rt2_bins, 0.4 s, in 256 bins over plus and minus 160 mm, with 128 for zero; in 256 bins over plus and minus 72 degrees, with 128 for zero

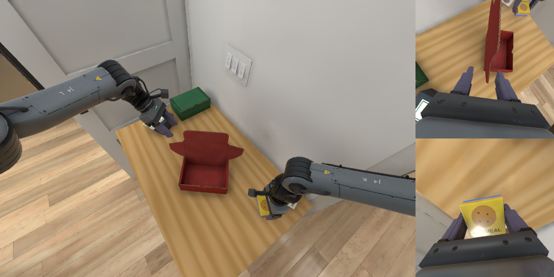R 414 -222 64, 0 0 -100, 99 12 0, 77. L 635 174 252, -9 -54 -84, -99 12 3, 50. Base. Head 4 55. Camera 232 5 771, 57 4 -82, 6 -100 0

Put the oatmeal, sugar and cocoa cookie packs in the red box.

0 151 175 170 128 128 123 58 128 128 128 128 128 128 119 128 128 128 128 128
